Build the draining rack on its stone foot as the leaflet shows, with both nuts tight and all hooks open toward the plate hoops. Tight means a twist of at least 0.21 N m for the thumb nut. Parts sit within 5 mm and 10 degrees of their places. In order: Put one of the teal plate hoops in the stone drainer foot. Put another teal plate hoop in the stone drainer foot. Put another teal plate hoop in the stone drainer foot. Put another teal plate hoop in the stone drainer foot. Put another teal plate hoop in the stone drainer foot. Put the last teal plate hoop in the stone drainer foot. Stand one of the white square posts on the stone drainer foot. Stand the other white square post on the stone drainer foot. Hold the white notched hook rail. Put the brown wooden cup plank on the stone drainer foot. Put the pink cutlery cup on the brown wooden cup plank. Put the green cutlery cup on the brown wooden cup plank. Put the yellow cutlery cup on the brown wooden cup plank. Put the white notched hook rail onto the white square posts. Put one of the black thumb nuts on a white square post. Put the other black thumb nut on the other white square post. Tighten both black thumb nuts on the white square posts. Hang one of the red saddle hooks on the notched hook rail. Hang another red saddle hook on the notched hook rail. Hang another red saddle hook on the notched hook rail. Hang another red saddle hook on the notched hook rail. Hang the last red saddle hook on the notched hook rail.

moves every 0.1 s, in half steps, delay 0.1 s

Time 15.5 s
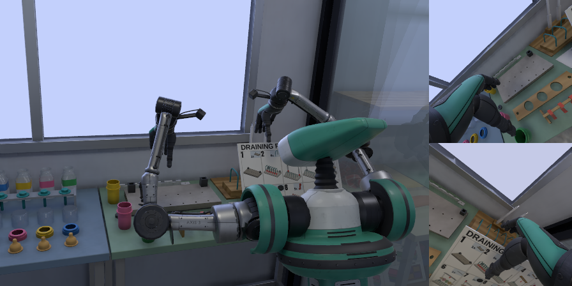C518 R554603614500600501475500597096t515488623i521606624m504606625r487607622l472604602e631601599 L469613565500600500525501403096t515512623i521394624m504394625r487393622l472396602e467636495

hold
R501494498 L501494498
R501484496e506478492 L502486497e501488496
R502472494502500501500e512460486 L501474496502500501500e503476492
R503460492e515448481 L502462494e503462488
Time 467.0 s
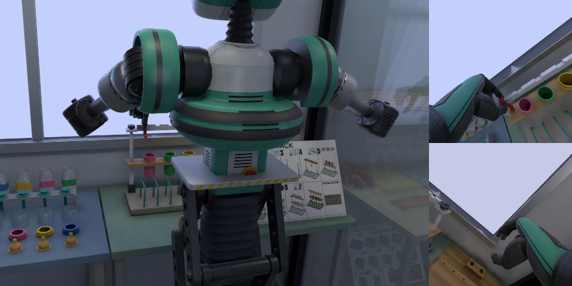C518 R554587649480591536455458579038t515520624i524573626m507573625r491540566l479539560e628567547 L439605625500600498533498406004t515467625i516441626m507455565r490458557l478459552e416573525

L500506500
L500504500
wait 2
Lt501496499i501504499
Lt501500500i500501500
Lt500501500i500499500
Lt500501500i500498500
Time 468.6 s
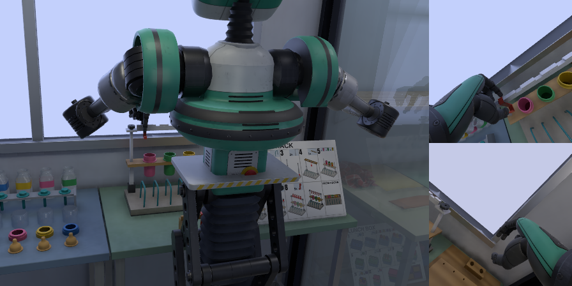C518 R554587649480591536455458579038t515520624i524573626m507573625r491540566l479539560e628567547 L439607625500600498533498406017t514475625i515431626m507455570r490460564l479461558e417573524

Lr500500502l500500502
Lm499500502
Lm499500502
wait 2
L501492498m500501501
L499482498
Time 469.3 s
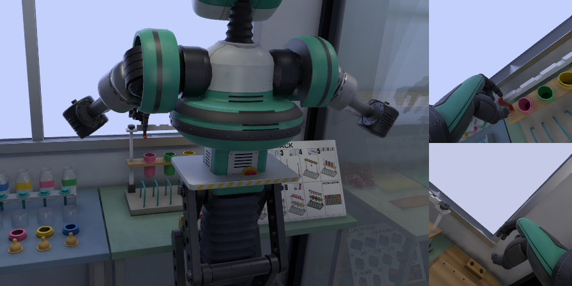C518 R554587649480591536455458579038t515520624i524573626m507573625r491540566l479539560e628567547 L439607625500600498533498406017t515475625i515431626m506456573r490460566l479461560e416573524

L498468499
L500462500
L502466501
L500474500
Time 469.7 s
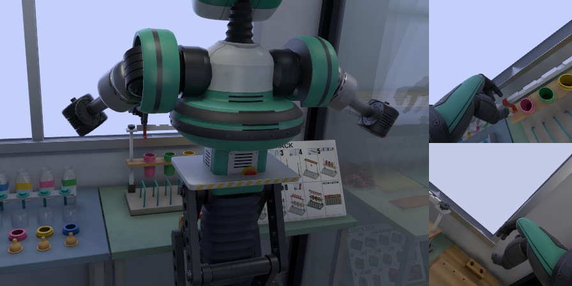C518 R554587649480591536455458579038t515520624i524573626m507573625r491540566l479539560e628567547 L439601625500600498533498406016t515475625i515431626m506457574r490460566l479461560e416572525

hold
L500496500
hold
hold
L504496486t500501500i500499500
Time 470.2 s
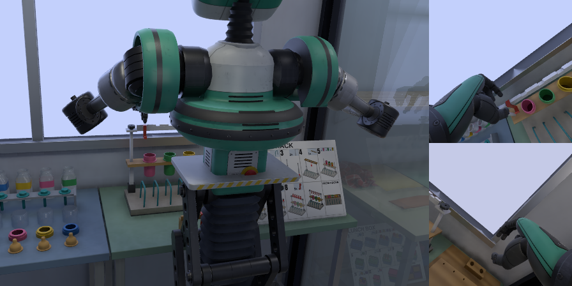C518 R554587649480591536455458579038t515520624i524573626m507573625r491540566l479539560e628567547 L439598625500600498533498406016t515475625i515431626m506457574r490460566l479461560e416570526

L508494469
L517490445
L525488424
L537496410499500502500e473508453
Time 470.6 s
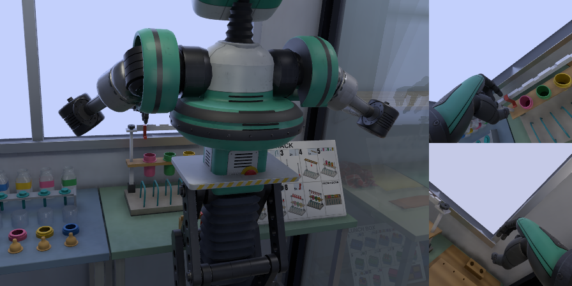C518 R554587649480591536455458579038t515520624i524573626m507573625r491540566l479539560e628567547 L442596617500600499533499406018t515476625i515430626m506457574r490460566l479461560e412572519

L547512409499498502500e479512455
L557532418
L566550431500500500500
L572564439
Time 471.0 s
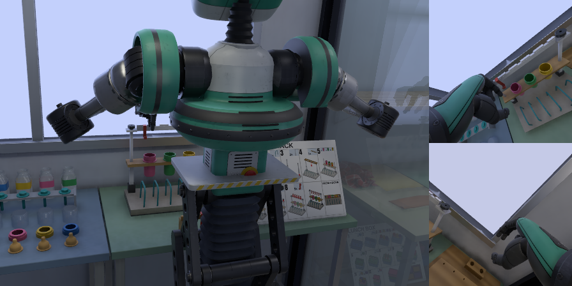C518 R554587649480591536455458579038t515520624i524573626m507573625r491540566l479539560e628567547 L451599601499600499534500406018t515476625i515430626m506457574r490460566l479461560e410575512

L576570442
L576570442500500500500
L574570441
L574570441
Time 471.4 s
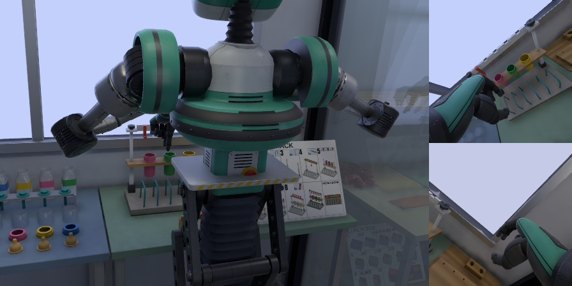C518 R554587649480591536455458579038t515520624i524573626m507573625r491540566l479539560e628567547 L469616587499600500533500406018t515476625i515430626m506457574r490460566l479461560e416585506

L574570441e535534487
L574570441499498502500e539534488
L574570441e543536485
L573570443502500501500e546534481
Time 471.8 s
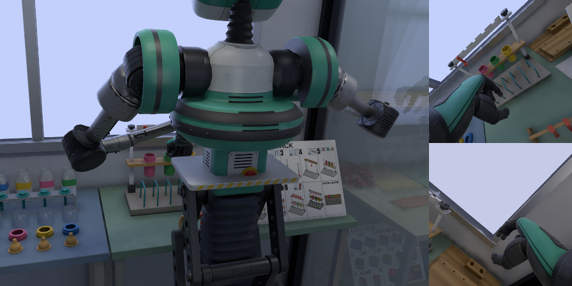C518 R554587649480591536455458579038t515520624i524573626m507573625r491540566l479539560e628567547 L485631575498600500534501406018t515476625i515430626m506457574r490460566l479461560e425593503

L570570446e546532481
L560568454e542526484
L545564464e535520487
L527554478e522514489
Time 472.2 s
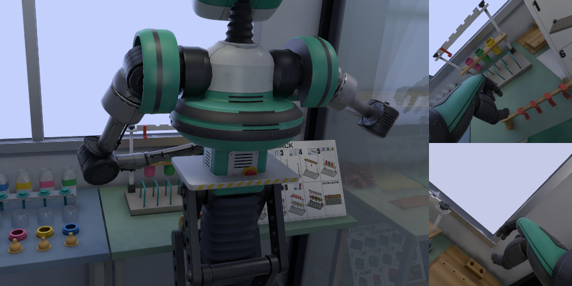C518 R554587649480591536455458579038t515520624i524573626m507573625r491540566l479539560e628567547 L498644566497600501533502406018t515476625i515430626m506457574r490460566l479461560e432597501

L511546490e512508493
L503532497e505504495
L501520498e504502499
hold
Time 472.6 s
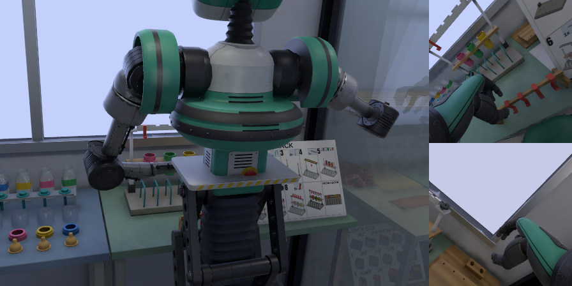C518 R554587649480591536455458579038t515520624i524573626m507573625r491540566l479539560e628567547 L501654563498600501533502406018t515476625i515430626m506457574r490460566l479461560e435599499

hold
L499498502
hold
hold
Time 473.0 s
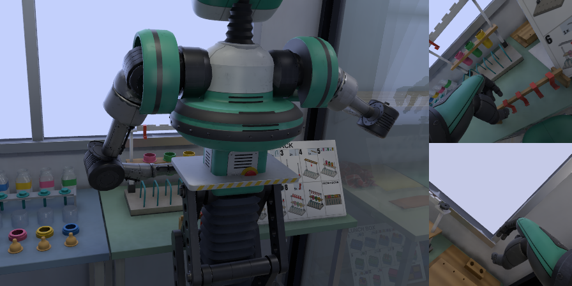C518 R554587649480591536455458579038t515520624i524573626m507573625r491540566l479539560e628567547 L501656563498600501533502406018t515476625i515430626m506457574r490460566l479461560e435600499

hold
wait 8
L498504499
L494510500500502500500
L489520503499506502500
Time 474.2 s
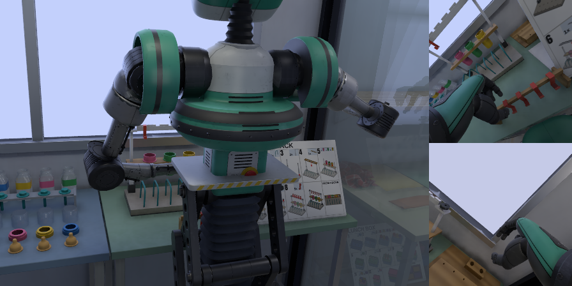C518 R554587649480591536455458579038t515520624i524573626m507573625r491540566l479539560e628567547 L501657563498600501533502405018t515476625i515430626m506457574r490460566l479461560e435599499

L489526503499506502500
L491528502500504500500
L496526501500502500500
L500518500
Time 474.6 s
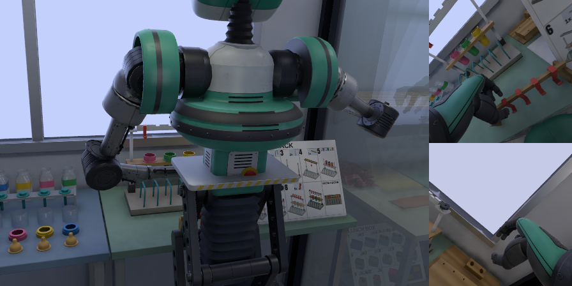C518 R554587649480591536455458579038t515520624i524573626m507573625r491540566l479539560e628567547 L499662563497600501529502404018t515476625i515430626m506457574r490460566l479461560e434599498

L502510501
hold
hold
Lt500495500i500505500
